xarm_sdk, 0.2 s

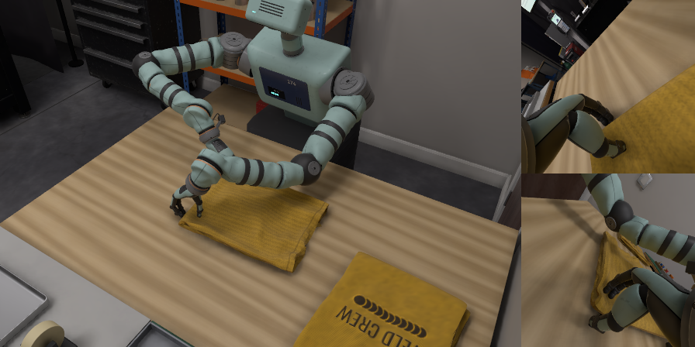R 468 15 16, -1 14 -99, 25 96 13, 40, tips 13 12 105, 18 64 105, 4 65 105. L 667 38 17, -1 14 -99, -35 93 13, 37, tips 12 -14 105, 18 -63 106, 4 -63 105. Base. Camera 1281 723 923, -62 -45 -65, -59 81 1
right.set_servo_cartesian([468.1, 15.4, 16.5, 172.6, -2.5, 166.0])
right.set_gripper_position(426)
right.move_thumb(12.8, 11.6, 104.7)
right.move_index(18.0, 64.5, 105.4)
right.move_middle(3.7, 64.7, 104.9)
left.set_servo_cartesian([666.8, 37.6, 16.6, 172.2, 2.2, -159.7])
left.set_gripper_position(385)
left.move_thumb(12.3, -14.1, 104.6)
left.move_index(17.6, -63.2, 105.6)
left.move_middle(3.8, -63.3, 105.2)
base.move(0.0, 0.0, 0.0)

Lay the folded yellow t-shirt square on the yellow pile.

right.set_servo_cartesian([468.9, 18.6, 15.1, 172.8, -2.6, 166.0])
right.set_gripper_position(343)
right.move_thumb(12.8, 15.6, 104.7)
right.move_index(18.0, 59.5, 105.4)
right.move_middle(3.7, 60.7, 104.9)
left.set_servo_cartesian([666.5, 41.0, 15.9, 172.2, 2.2, -159.7])
left.set_gripper_position(295)
left.move_thumb(12.3, -18.1, 104.6)
left.move_index(17.6, -57.3, 105.6)
left.move_middle(3.8, -58.3, 105.2)
base.move(-0.1, 0.1, 0.0)
